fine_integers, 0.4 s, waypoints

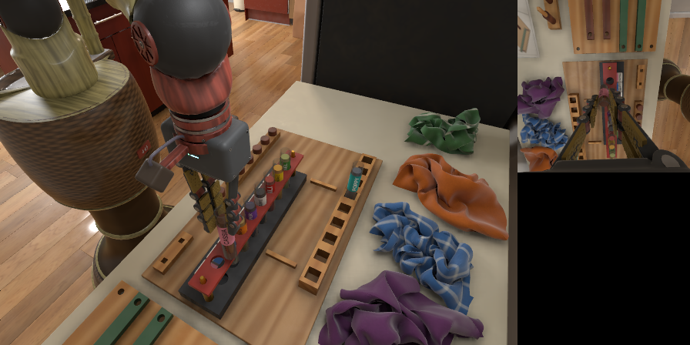R 607 -299 223, 0 1 -100, -98 20 1, 22. Camera 759 -543 595, -25 67 -70, 95 31 -4
60713,-29913,22258,-19856,24320,135,2164

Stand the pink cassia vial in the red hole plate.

58309,-31098,21008,-19927,24380,45,1218
